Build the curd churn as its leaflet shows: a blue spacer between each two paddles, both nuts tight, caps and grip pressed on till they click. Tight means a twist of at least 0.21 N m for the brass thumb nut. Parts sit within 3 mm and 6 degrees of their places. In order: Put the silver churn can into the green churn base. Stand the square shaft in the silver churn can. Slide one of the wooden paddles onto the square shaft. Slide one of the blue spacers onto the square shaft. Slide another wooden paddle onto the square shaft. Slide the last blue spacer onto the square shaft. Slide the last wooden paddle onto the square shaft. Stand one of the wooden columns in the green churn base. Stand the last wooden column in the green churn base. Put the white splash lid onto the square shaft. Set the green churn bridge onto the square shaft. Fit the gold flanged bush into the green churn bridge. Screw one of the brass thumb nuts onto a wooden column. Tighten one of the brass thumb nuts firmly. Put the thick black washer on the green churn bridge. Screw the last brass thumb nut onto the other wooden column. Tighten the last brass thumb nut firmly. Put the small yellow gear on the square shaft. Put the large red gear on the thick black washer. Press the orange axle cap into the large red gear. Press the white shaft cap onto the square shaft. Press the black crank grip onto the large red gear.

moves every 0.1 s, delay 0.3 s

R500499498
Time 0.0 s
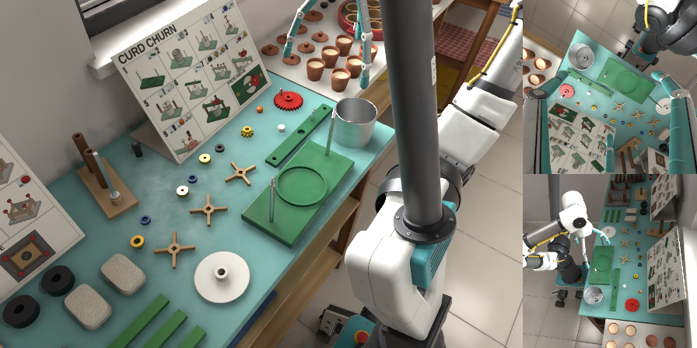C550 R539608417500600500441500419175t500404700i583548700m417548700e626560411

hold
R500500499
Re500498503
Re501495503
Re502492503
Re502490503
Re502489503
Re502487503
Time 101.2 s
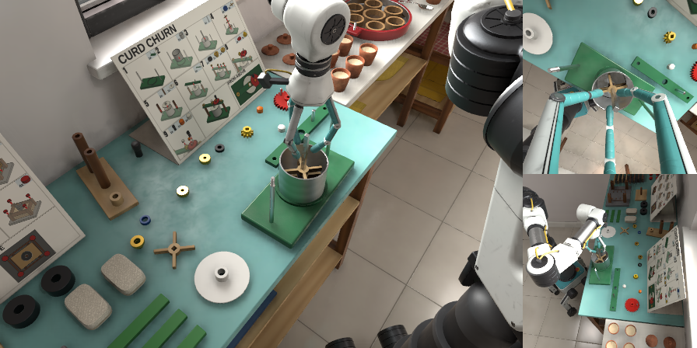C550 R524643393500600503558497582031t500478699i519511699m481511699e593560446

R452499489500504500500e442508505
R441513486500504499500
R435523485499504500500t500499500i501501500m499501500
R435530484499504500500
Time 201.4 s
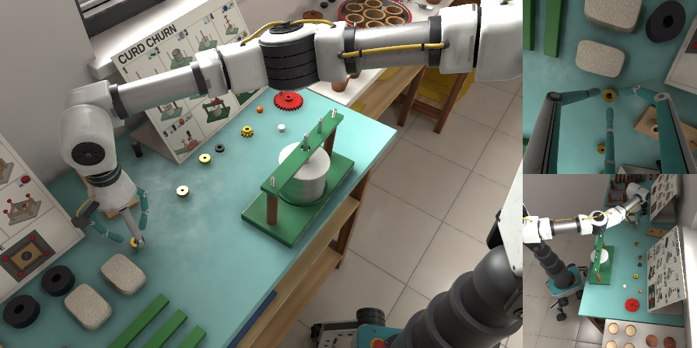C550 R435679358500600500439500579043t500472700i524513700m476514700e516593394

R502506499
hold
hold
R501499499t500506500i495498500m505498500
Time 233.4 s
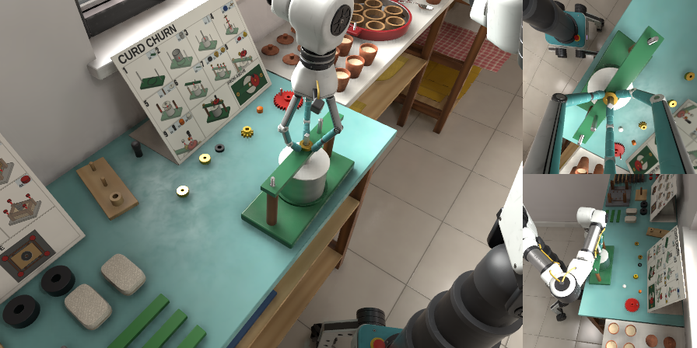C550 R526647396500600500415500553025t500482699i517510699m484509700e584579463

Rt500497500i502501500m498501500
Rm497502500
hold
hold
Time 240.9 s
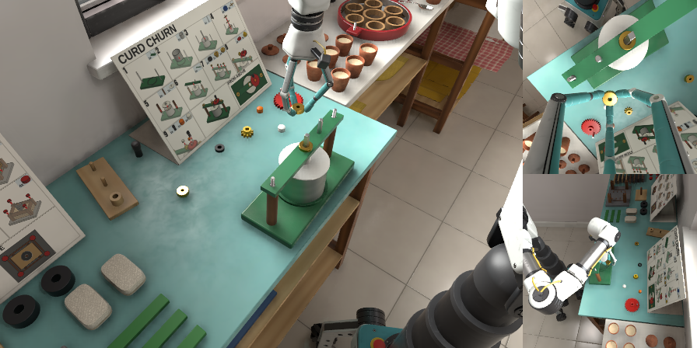C550 R528642424499600500400499509024t500482699i516509699m485508699e609569466

R516497499
hold
hold
Rt500508498i488493496m513493496
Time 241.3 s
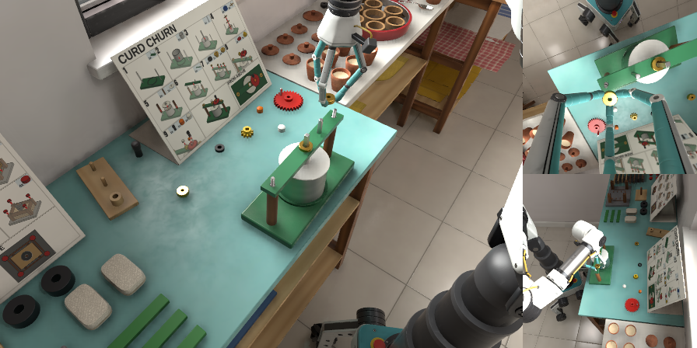C550 R542638424499600500400499496024t500482699i516509699m485508699e621564465

hold
hold
R502499497
R503500495
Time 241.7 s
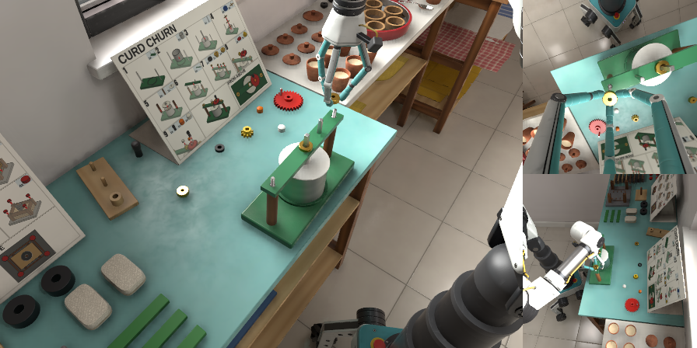C550 R543638424500600500400500495024t500481699i516509699m484509700e621564465

R504500493
R504501493
R504502493
R503503494
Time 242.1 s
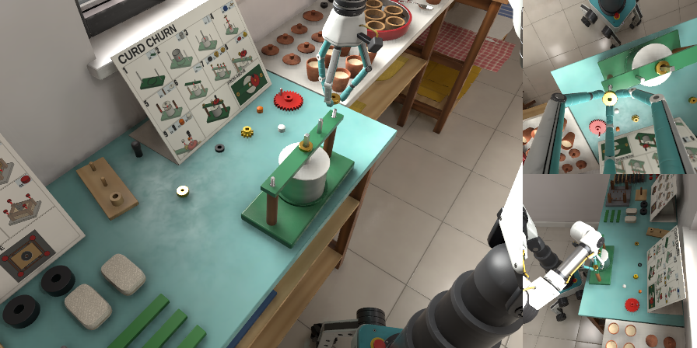C550 R543638424500600500400500495024t500481699i516509699m484509700e621564465

R503504495
R502505496
R502505497
R501505498
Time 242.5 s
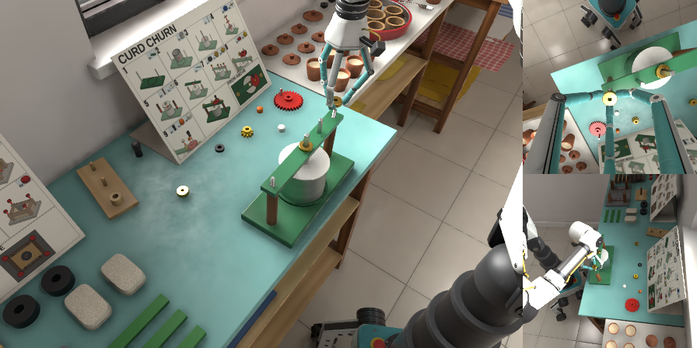C550 R544639422500600500400500495024t500481699i516509699m484509700e621564465

R501506499
R501506499
R501506499
R500506499
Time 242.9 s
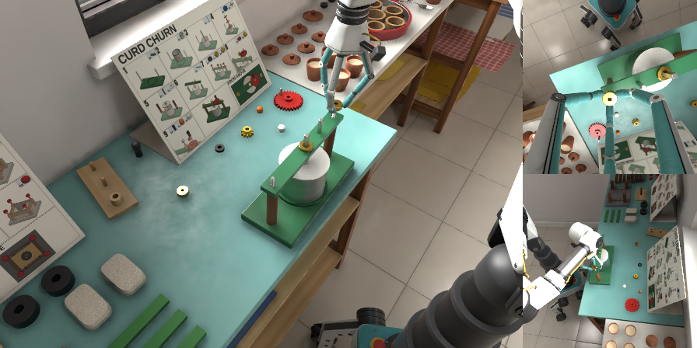C550 R544642421500600500400500495024t500481699i516509699m484509700e621564465

R500506498
R500505498
R501503498
hold
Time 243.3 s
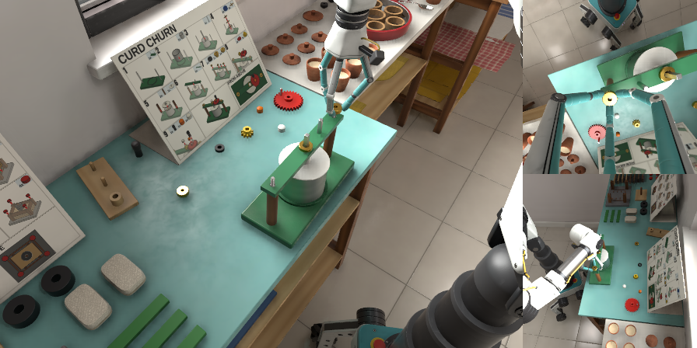C550 R544644421500600500400500495024t500481699i516509699m484509700e621564465

R501500499i487495496m513494496
hold
hold
hold
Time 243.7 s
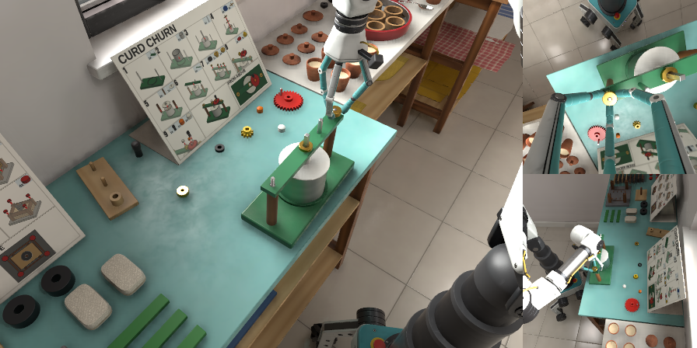C550 R544645421500600500400500495024t500481699i517509699m485509700e621564465

R501499499501513500500
R501499499501528500500
R501499499501546500500
R501499499500558500500
R501499499500565500500m512492496e504502500
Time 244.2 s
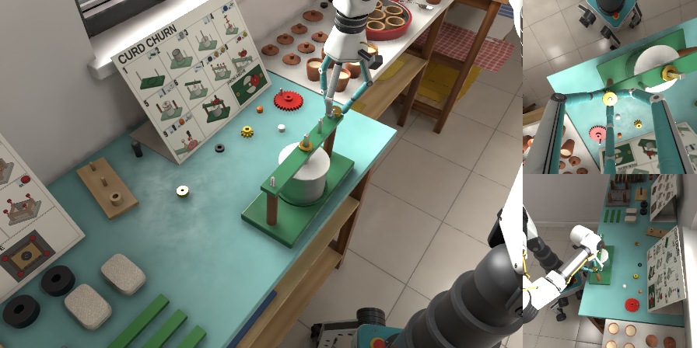C550 R544645421500600500400500506024t500481699i517509699m485510700e621564465

R501499498500569500500
R501499498500570500500
R501499498500571500500
R501499498500571500500
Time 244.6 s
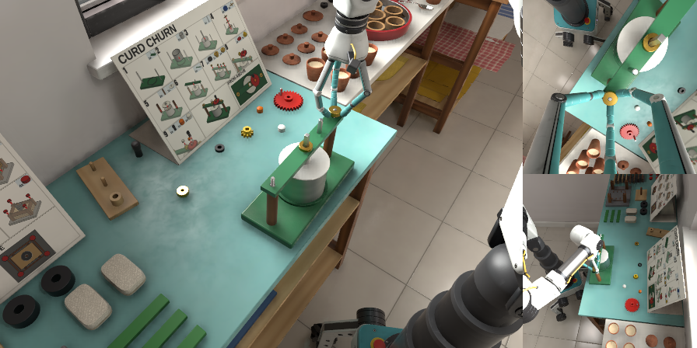C550 R544645421500600500419500558024t500481699i517509699m485509700e621564465

R501499498501571500500
R501499498501571500500
R500499498501571500500
R500499498500571500500
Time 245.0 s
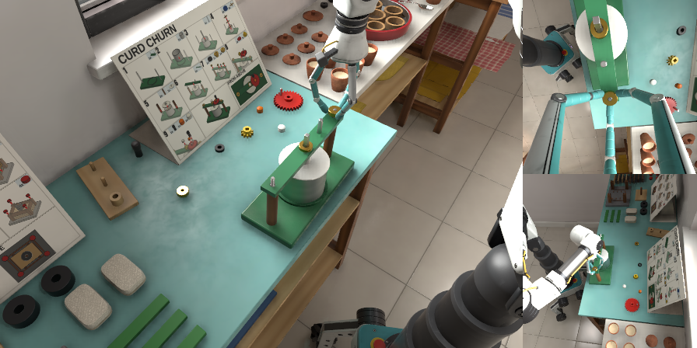C550 R545645421500600500482500598024t500481699i517509699m485509700e621565465

R500499499500571501500
R500499499500571501500
R500499499500571500500
R500499499500571500500i486495496m512491496
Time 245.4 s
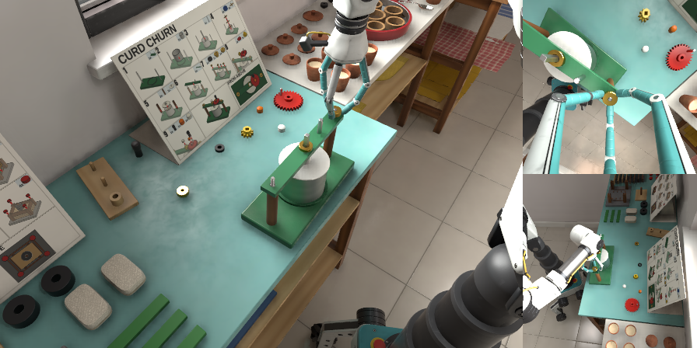C550 R544645421500600500564500577024t500481699i517509699m485509700e621565465

R500499499500571500500e503502500
R500499498501571500500
R500499498501571500500i487494496m514492495
R500500498500571500500
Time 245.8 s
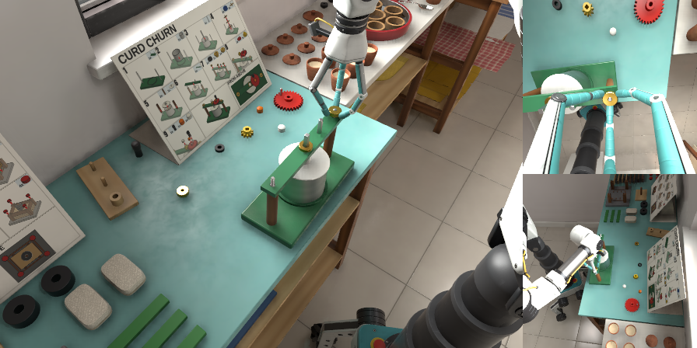C550 R544645421500600500598500520024t500482699i516510699m484509700e621564465

R500500499500571500500
R500499499500571500500
R500499499500571500500t500509497i485493494m514490494
R500499499500571500500t500508498i487494496m513491495
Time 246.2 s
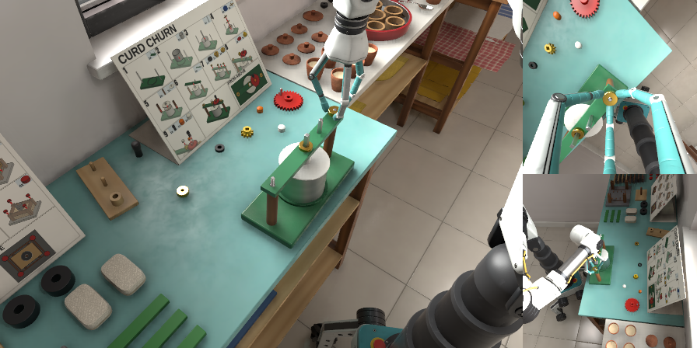C550 R544646421500600500578500438024t500482699i516510699m485509700e621565465

R500499499500571500500
R501499499500571500500i486494496
R501499499500570500500
R501499499500563500500
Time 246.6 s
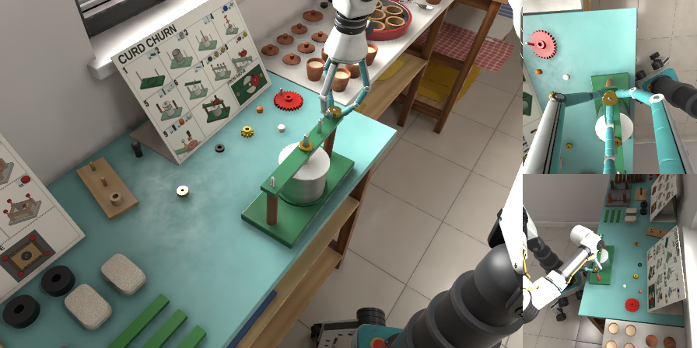C550 R544646421500600500522500403024t500482699i517510699m485509700e621565465

R501500499500553500500t500506498i489496497m509494497
R501500499500535500500t500502499i496499499m503498499
R501499498500517500500t500499500i501500500m499500500
R501499498500498500500t500499500i501501500m499501500
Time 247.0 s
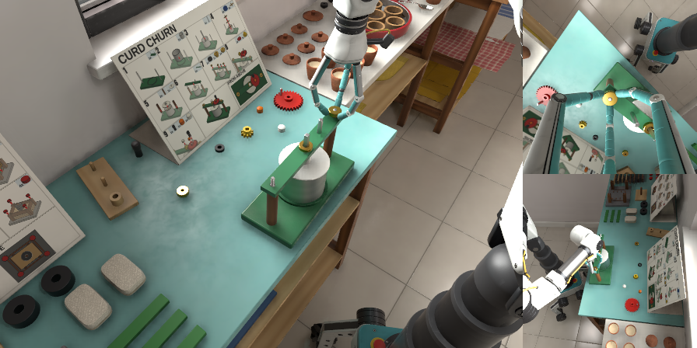C550 R544646421500600500445500416024t500481699i517509699m485509700e621564465

R501499498500482500500t500498500i501501500m499501500e503503500
R501499498500463500500t500498500i502502500m498501500
R501499499501447500500t500496500i504502500m495503500
R501499499501435500500i503502500
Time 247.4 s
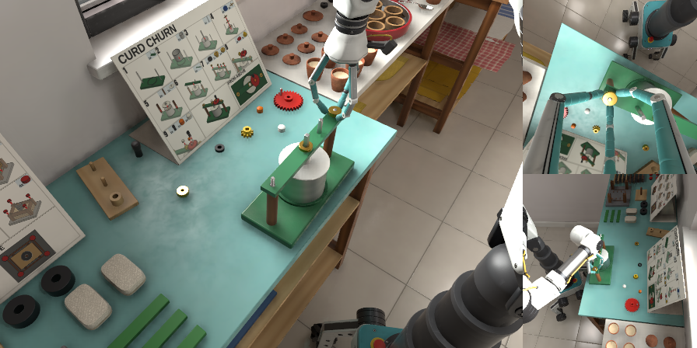C550 R544646421500600500439500421029t500479699i518510700m483510700e621564465

R501499499500430500500
R500499498500429500500
R500499499500428500500
R501499498500428500500t500499501
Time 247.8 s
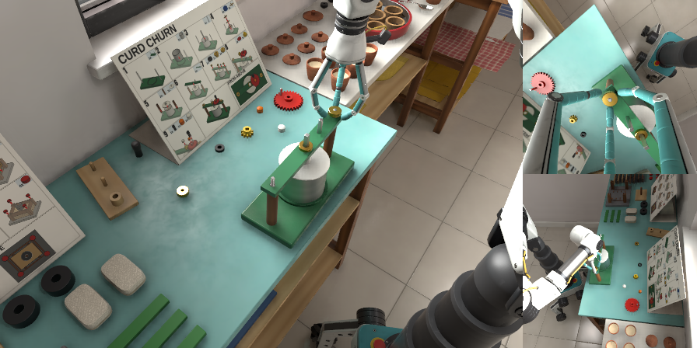C550 R544646421500600500497500400038t500475699i522512700m478513700e621565465

R501499499500428500500
R501498498500428500500
R501498499500428500500
R501499499500427500500
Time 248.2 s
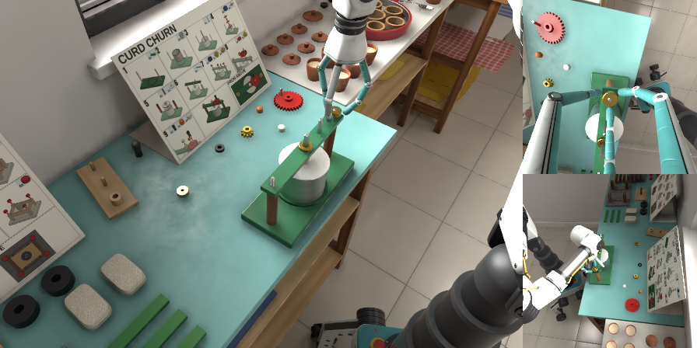C550 R544646421500600500568500427038t500474700i522513700m478513700e621565465

R501499499500427500500
R500499498500427501500e505501500
R500498498500428501500
R500498498500428500500
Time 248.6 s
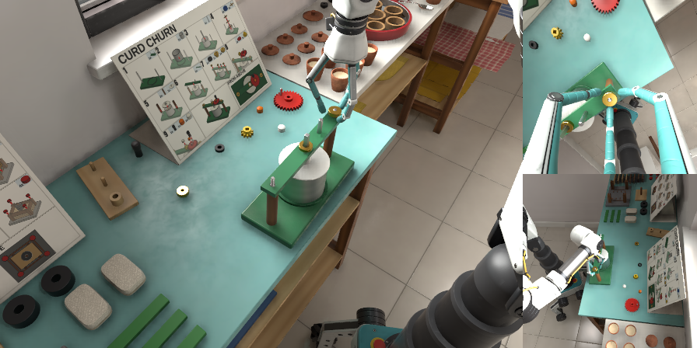C550 R544646421500600500600500497039t500474700i522513700m478513700e621565465

R501499499500428500500
R501499499500428500500
R501499499500428500500
R501499498500428500500
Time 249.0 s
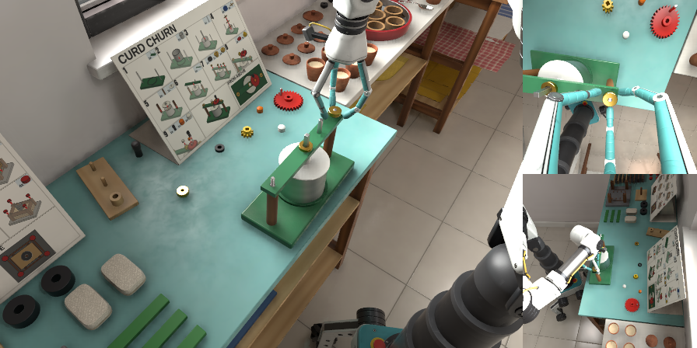C550 R544646421500600500572500569039t500474700i522513700m478513700e621565465

R501499498500427500500
R500499498500427500500
R501499499500427500500
R501499499500428500500
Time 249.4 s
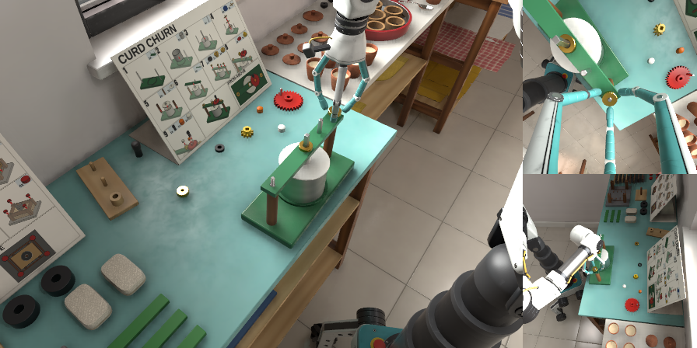C550 R544646421500600500512500599039t500474700i522513700m478513700e621565465

R501498499500428500500
R501498499500428500500e504501500
R501498499500429500500
R500499499500438500500
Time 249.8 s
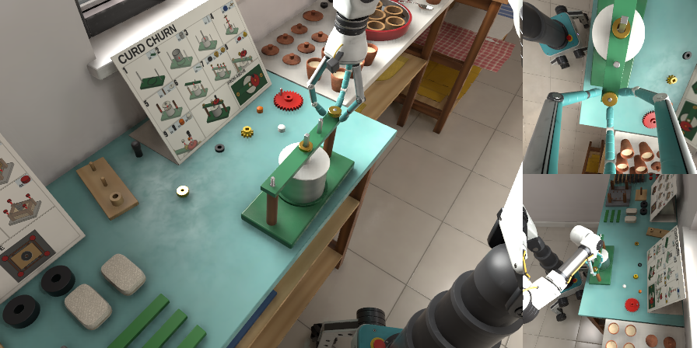C550 R544646421500600500438500578039t500474700i522513700m478513700e621565465

R500499498500450500500
R500499498500468500500
R501499498500483500500
hold
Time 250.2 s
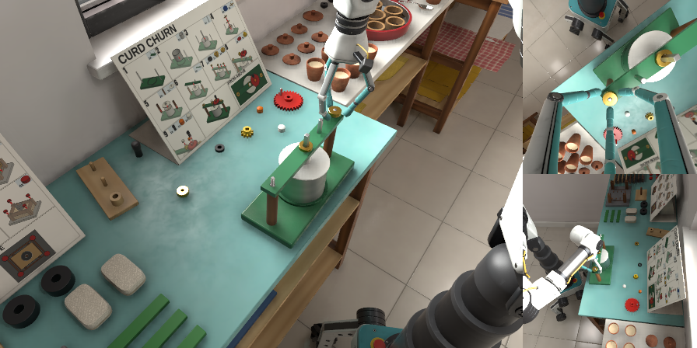C550 R544646421500600500401500516039t500474700i522513700m478513700e621565465

hold
hold
hold
Rt500504500i497498500m503498500
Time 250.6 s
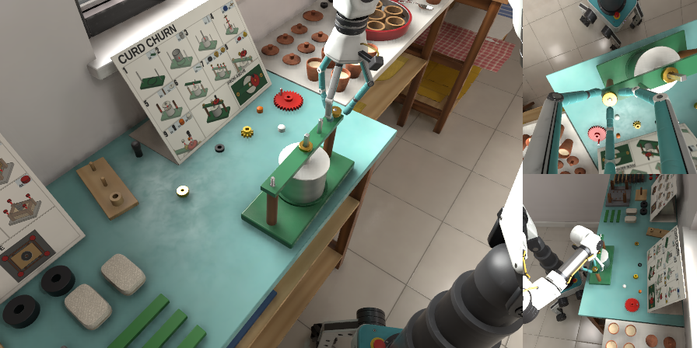C550 R544646421500600500400500495039t500474700i522513700m478513700e621565465

R500498499500502500500t500506500i495497500m505497500
R500498499500505500500t500506500m505497500
R500499499500511500500t500506500i495497500m505497500
R501499499500523500500t500501500i495497500m505497500
R501499498501537500500t500504498i496498498m504497498
R501499498501552500500t500509497i489495496m510493496
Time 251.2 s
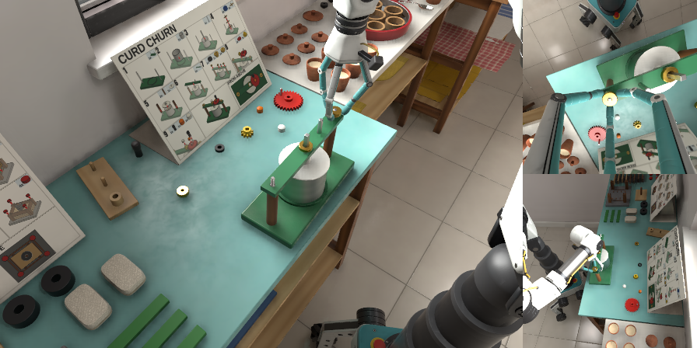C550 R544646421500600500400500498028t500480700i518510700m482510700e621565465

R501499498500563500500t500515495i483492493m515490493
R501499499500569500500t500515495i481492493m517488493
R501498499500573500500t500512496i484493494m514490494
R500498499500574500500t500509498i487494496m511491496
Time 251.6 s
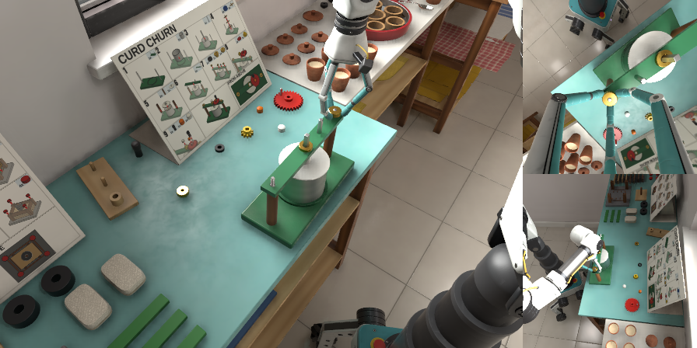C550 R544646421500600500405500530025t500481699i517509699m484510700e621565465

R500498499500575500500
R500498499500575500500i487495496e504501500
R501499498501575500500t500510497
R501499498501575500500
